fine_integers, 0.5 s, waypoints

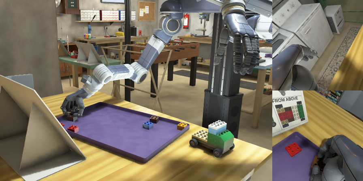R 627 -215 989, 28 18 -94, 59 -81 2, 10, tips 17 28 106, 18 64 108, 6 43 73, -10 40 65, -22 39 59. L 406 401 1299, 15 -7 -99, -39 -92 1, 96, tips 15 12 123, 21 -106 124, 4 -106 125, -13 -107 122, -28 -104 102. Base. Camera 1008 854 1426, -54 -80 -27, -83 56 1
62680,-21472,98882,-28648,-9391,-5058,1038,1745,2845,10570,1757,6442,10759,631,4324,7345,-970,4035,6550,-2153,3896,5916,40592,40140,129902,30313,-6161,2447,9600,1504,1199,12309,2109,-10568,12423,399,-10622,12529,-1254,-10686,12156,-2815,-10439,10221,0,0,0

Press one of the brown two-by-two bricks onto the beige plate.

62438,-21122,100973,-28636,-9223,-5002,0,1764,3392,10410,1780,5943,10565,633,4329,6813,-964,4030,6024,-2086,3898,5454,40583,40191,129900,30318,-6164,2460,9600,1504,1199,12309,2109,-10568,12423,399,-10622,12529,-1253,-10686,12156,-2815,-10439,10221,2,11,1
